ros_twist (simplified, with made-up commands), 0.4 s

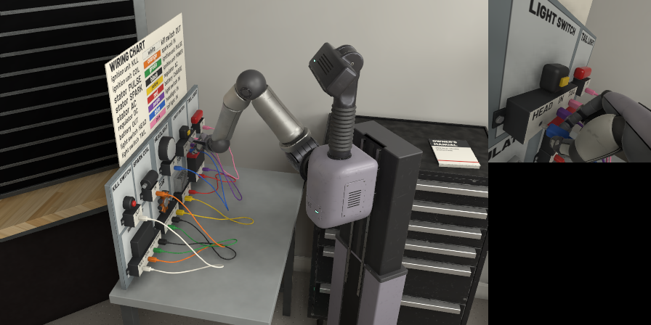R 304 -555 236, 41 -49 -77, -48 -83 28, 3, tips 14 27 104, 14 48 105, 6 38 53, -9 36 47. Base. Camera 809 1054 1122, -35 -80 -49, -91 40 -1

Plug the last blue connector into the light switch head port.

twist: {linear: {x: 0.011, y: -0.010, z: 0.001}, angular: {x: 0.00, y: 0.00, z: 0.00}}
gripper: {position: 0.000}
thumb: {thumb_x: 0.000, thumb_y: 0.000, thumb_z: 0.000}
index: {index_x: 0.000, index_y: 0.000, index_z: 0.000}
middle: {middle_x: 0.000, middle_y: 0.000, middle_z: 0.000}
ring: {ring_x: 0.000, ring_y: 0.000, ring_z: 0.000}
cmd_vel: {linear: {x: 0.000, y: 0.000}, angular: {z: 0.000}}
